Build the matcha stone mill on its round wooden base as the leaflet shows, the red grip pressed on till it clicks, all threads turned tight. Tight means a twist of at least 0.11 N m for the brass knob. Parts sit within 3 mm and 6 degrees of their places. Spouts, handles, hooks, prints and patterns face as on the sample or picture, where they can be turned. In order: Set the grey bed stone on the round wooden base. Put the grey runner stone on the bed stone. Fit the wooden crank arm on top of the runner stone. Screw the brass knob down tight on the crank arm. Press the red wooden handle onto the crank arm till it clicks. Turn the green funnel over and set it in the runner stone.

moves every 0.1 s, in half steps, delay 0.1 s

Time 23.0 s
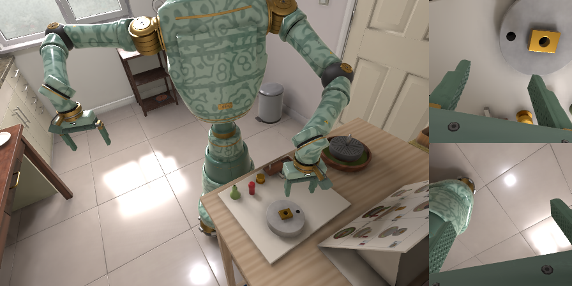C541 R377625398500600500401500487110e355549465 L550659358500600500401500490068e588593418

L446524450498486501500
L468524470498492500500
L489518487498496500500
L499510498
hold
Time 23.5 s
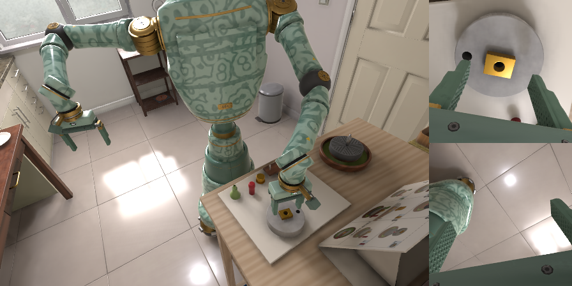C541 R376625398500600500401500487110e355549465 L538665347500600500402501478068e568593411

L500500500
hold
hold
L502506500500498500500
L501516502
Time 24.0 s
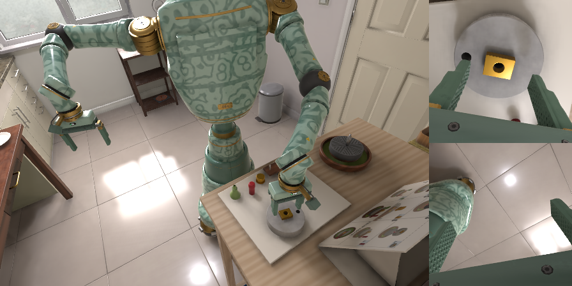C541 R376625398500600500401500487110e355549465 L538665347500600500402500478068e568594411

L499528504
L500534502
L502530500
L500520500
L500510502
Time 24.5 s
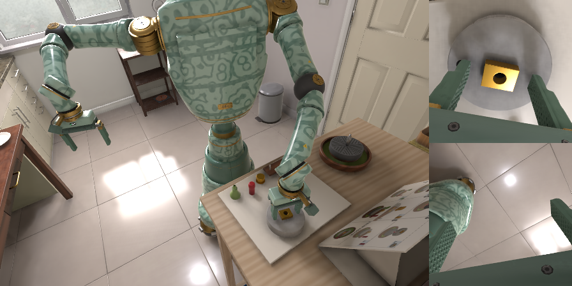C541 R376625398500600500401500487110e355549465 L538673347500600500403500477068e564596411

hold
hold
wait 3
L502498500
hold
hold
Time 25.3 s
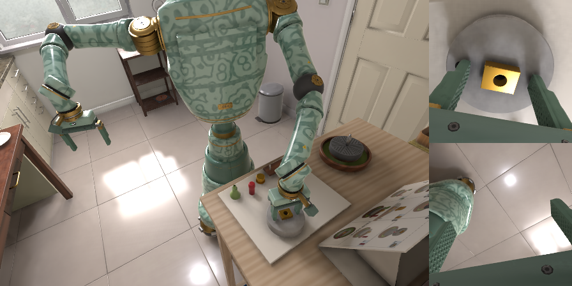C541 R377625398500600500401500487110e355549465 L539674347500600500403500477068e564596411

hold
L500498500500500500460
L500498500500500500460
L500500500500500500460
L500500500500500500490
L500500500500500500490
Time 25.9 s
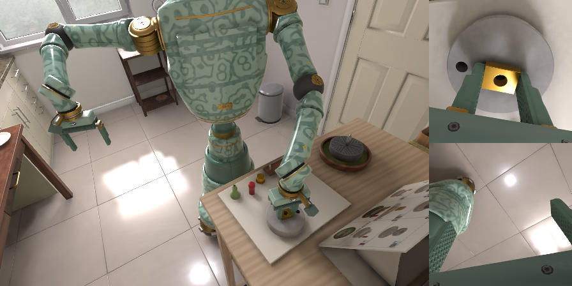C541 R377625398500600500401500487110e355549465 L539673347500600500403500477037e564596411

L500500500500500500490
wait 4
L502486500
L503470503
L512440509500510502500
L523416522500522502500
L544418539500540500500
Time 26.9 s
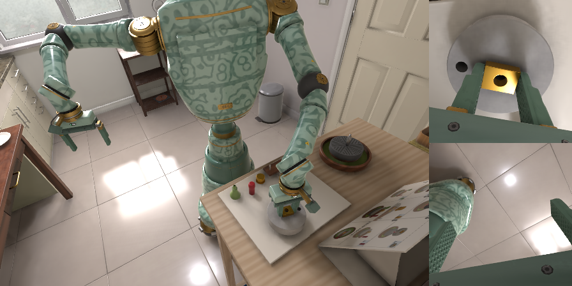C541 R376625397500600500401500487110e355549465 L540668348500600500402500480037e569595412

L559434553500554500500
L568452561500562500500e600482545
L569464564500566500500e591482549
L569474566502566500500
L570478566502566500500
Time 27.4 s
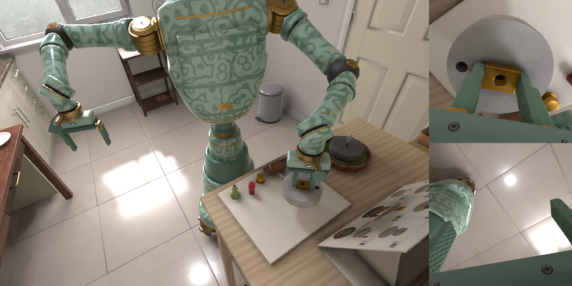C541 R377625398500600500401500487110e355549465 L555653362500600499404500528037e595591422

L569480564500564500500
L569480562500564500500
L570480566500564500500
L571480564500564500500
L570480566500566500500
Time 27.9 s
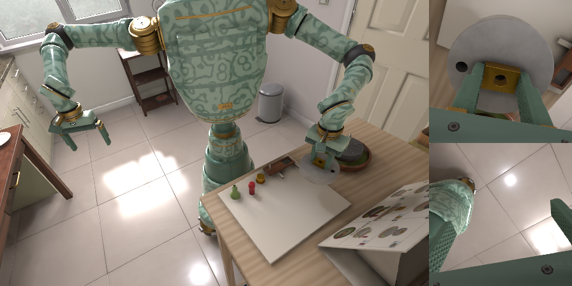C541 R377625398500600500401500487110e355549465 L573648379500600499437500578037e613587439

L569480564502564500500
L571480564502564500500
L571482564500564500500
L569482564500564500500
L569482566500564500500
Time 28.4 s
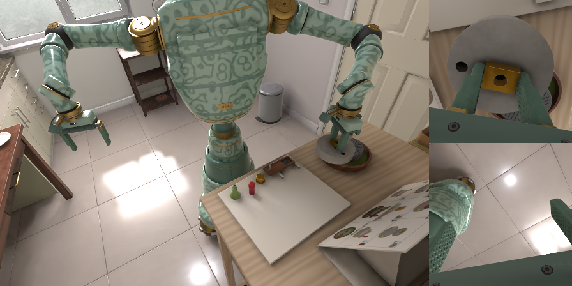C541 R377625398500600500401500487110e355549465 L592644396499600500492500600037e626579460

L569482564500564500500
L567486563500564500500
L566490561500562500500
L559498555500554498500
L542506539500538498500
